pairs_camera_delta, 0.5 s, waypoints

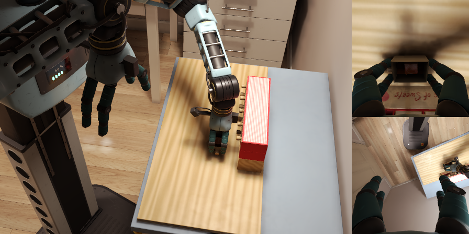R -108 -28 780, 0 67 74, 53 -63 56, 112, tips 19 -66 131, 19 66 131, -19 66 131, -19 -66 131. L 134 69 1322, 0 67 74, 16 -73 66, 68, tips 19 41 131, 19 -43 131, -19 -43 131, -19 42 131. Base. Camera 1873, -1 -67 -74

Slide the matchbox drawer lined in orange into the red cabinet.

R: position x=+0 y=+0 z=+0 rotation rx=+0.1 ry=+0.0 rz=+0.0 | L: position x=-3 y=-5 z=-4 grip=-17 thumb thumb_x=-1 thumb_y=-7 thumb_z=+0 index index_x=+0 index_y=+10 index_z=+0 middle middle_x=+0 middle_y=+9 middle_z=+0 ring ring_x=+0 ring_y=-9 ring_z=+0 | base forward=+0 left=+0 turn_left=+0.0
